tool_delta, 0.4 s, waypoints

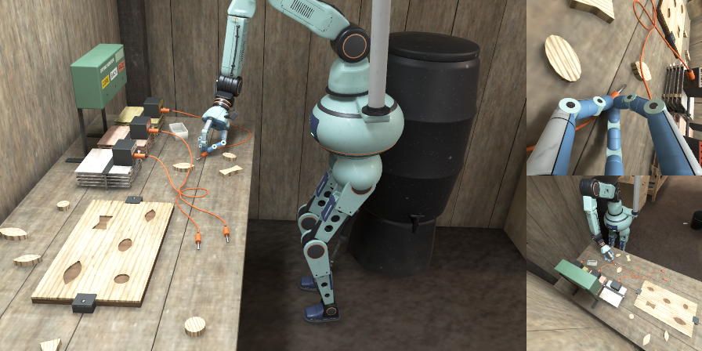R -167 685 1470, -27 65 -71, -93 -37 2, 0, tips 0 -10 142, 7 3 142, -5 2 141. Base. Camera 1529, 2 47 88, 100 -3 0

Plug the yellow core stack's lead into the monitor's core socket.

R497498507500500500521t500492505i509506505m488507506 B500500500
